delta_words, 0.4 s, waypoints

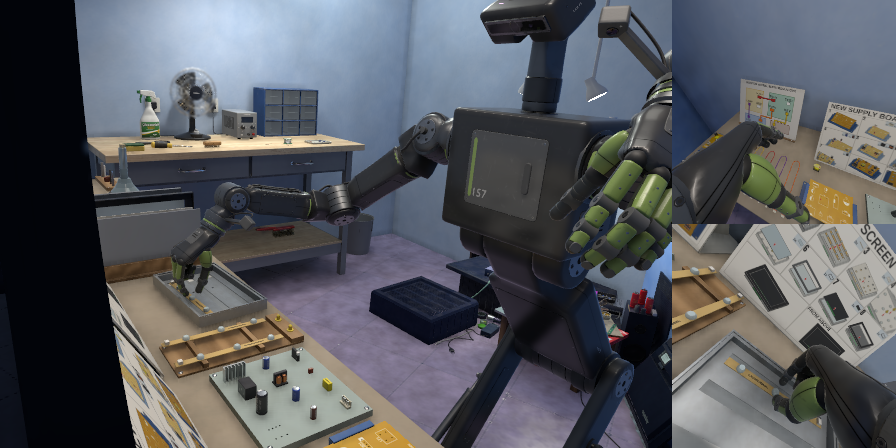R -296 479 1040, -3 100 3, -76 0 -65, 5, tips 15 32 124, 15 63 125, 7 43 71, -10 40 63, -22 39 57. L 228 126 453, -53 84 14, 24 -1 97, 96, tips 15 12 123, 21 -106 124, 4 -106 125, -13 -107 122, -28 -104 102. Base. Camera 513, 1 29 96, 100 -5 0

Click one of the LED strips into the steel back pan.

R up 3 away 1 open 3t500500500i500500500m500501503r500500503l500500503 L right 0 B500500500
